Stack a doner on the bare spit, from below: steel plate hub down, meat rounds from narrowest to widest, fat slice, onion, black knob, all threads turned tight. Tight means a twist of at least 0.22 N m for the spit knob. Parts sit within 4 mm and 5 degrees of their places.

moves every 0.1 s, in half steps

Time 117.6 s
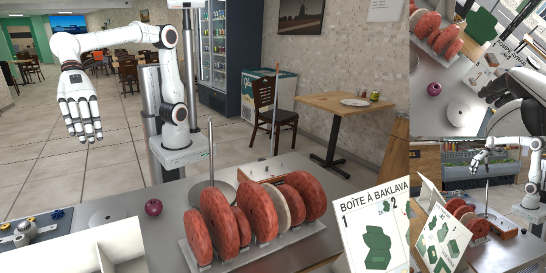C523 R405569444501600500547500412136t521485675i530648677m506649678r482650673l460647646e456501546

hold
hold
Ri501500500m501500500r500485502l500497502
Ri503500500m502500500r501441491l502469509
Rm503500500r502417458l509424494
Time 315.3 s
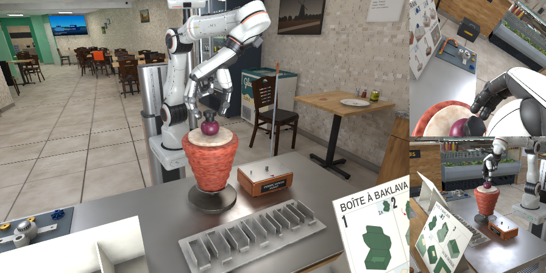C523 R504556437500600499401500489051t521531676i533603678m508603677r486558585l469556578e474505527

R498498502500488500500i500499500r500499507l500500505
R496498501500458502500r500499506l500500505
R496496501500432502500
R497496504500416500500r500500502l501500502
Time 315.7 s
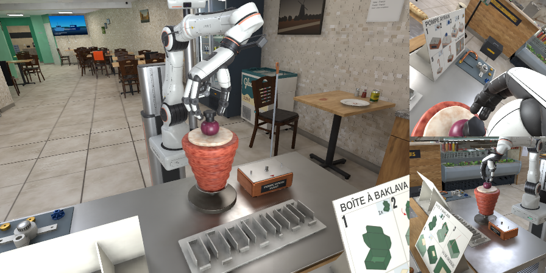C523 R504556437499600500408500462050t521531676i533602678m509602678r486557593l469555583e468503534

R499496504498410500500
R497496504496406499500
R498496502496406497500l500500501
R498496502498412498500
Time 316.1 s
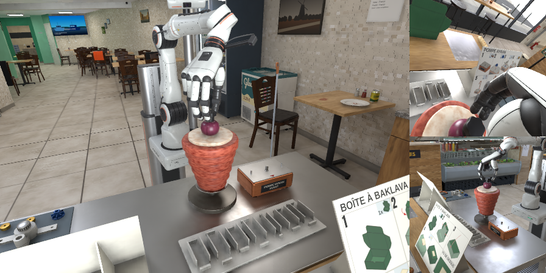C523 R504556437499600501453501412050t521531676i533602678m509602678r486557594l470556584e455501552

R498496502496418499500
R498498502496424497500
R498498502496432497500
R498498502496438497500
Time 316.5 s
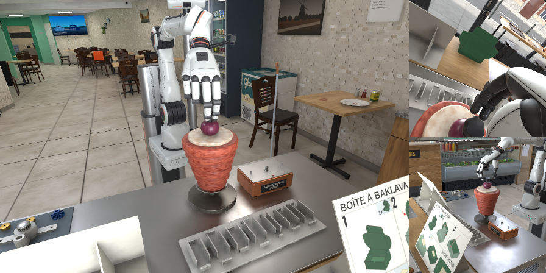C523 R504556437499600501515501401050t521531676i533602678m509602678r486557594l469556585e451503561

R498500502498442498500
R498498500498442498500
R498498500500442498500
R498498500500442498500
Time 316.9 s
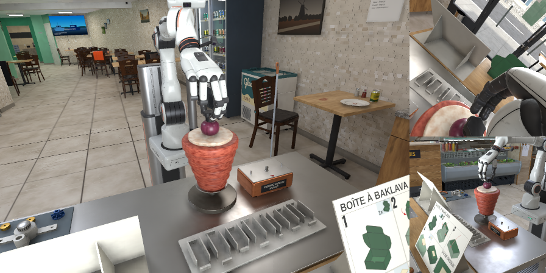C523 R504556438499600500555501417050t521531676i533602678m509602678r486557594l469556585e454503562

R498500500500444498500
R500500500500442498500
R500500500500436498500
R498500498502430500500
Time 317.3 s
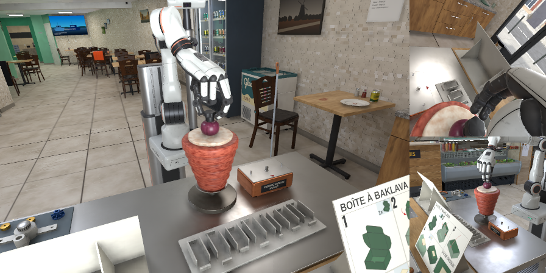C523 R504556438500600498587500450050t521531676i533602678m509602678r486557594l469556585e457502554

R498500498502428500500
R500502500504424501500
R500502500504420501500
R500502498504420501500t500504500i500496500m500496500
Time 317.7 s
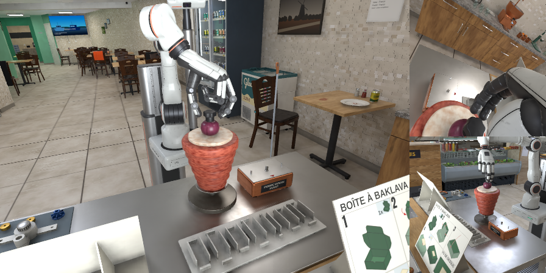C523 R504556437500600498600500498050t521531676i533602678m509602678r486557594l469556585e459502536

R500500500504422501500
R500500500504446501500t500504500i500496500m500496500
R500500500506476501500t500503500i500497500m500496500
Rt500503500i500497500m500496500
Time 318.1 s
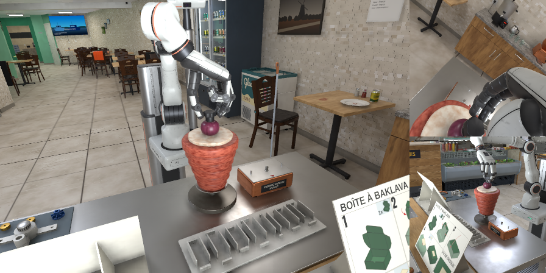C523 R504556437500600498593500537041t521535676i533597678m509597678r486557594l469556585e461505522

R500500502502502500500t500498500i500497500m500496500
R500500502500524500500i500497500m500496500
R500498502500554500500i500497500m500496500
R497498504500574500500i500496500m499500500
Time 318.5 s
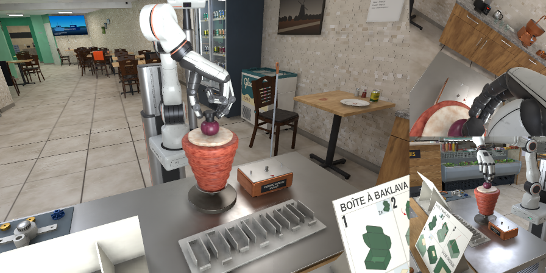C523 R504556437499600501599501512038t521533676i533593678m509592678r486557594l469556585e460504527

R495496503498582498500
R496496501496582497500t500504500i501500500m500498499
R498496502494578499500t501511498i500497499m500493498r500500497l501500497
R498498502494572499500t501517496i499494498m500490497r500500496l501501496
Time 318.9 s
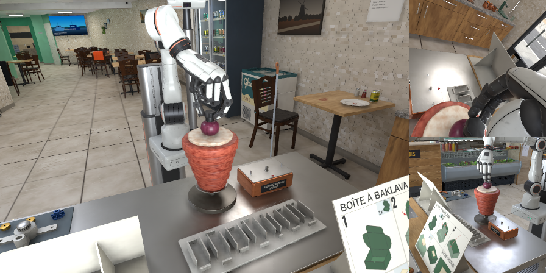C523 R504556437499600501589501454034t521537676i534592678m509593678r486557592l470556583e458501546

R498498502494568499500t501517496i498493498m499490497r500500496
R498496500496564499500t501517496i498492498m500489497r500500496l501501496
R498496500496562499500r500500496
R498498502496558499500i499492498r500501496l500501497
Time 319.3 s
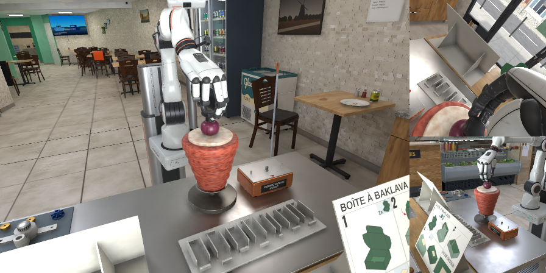C523 R504556437500600501558501418033t522537676i533591678m509592678r486557587l470557578e455502559

R498498502496558501500r500501496l500501497
R498496502498558502500
R498496502498558500500m499489496r499501496l500501497
R498496500498558500500
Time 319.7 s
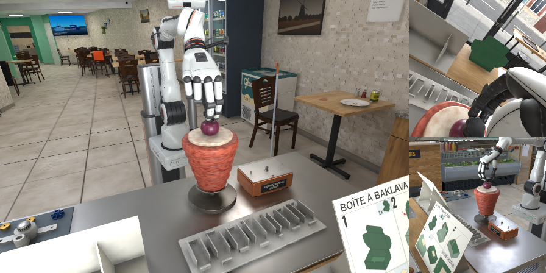C523 R504557437501600500523500403033t522538676i534592678m509592678r486558583l470558575e452503563

R498496500498562502500r499501497l500501497
R498496500500568502500
R498496500500572500500r500502499
R498496500500580500500
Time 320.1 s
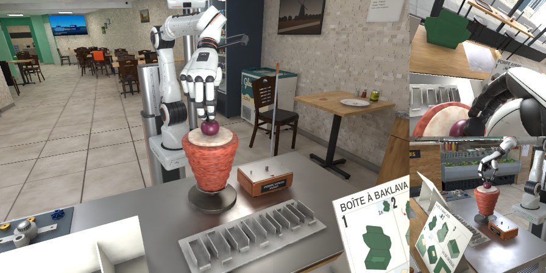C523 R504557437501600499466500406033t522538676i534591678m509592678r486560580l469559572e452502557

R498496500500590502500
R498496500502594502500
R498496502502590500500
R498498502502588500500
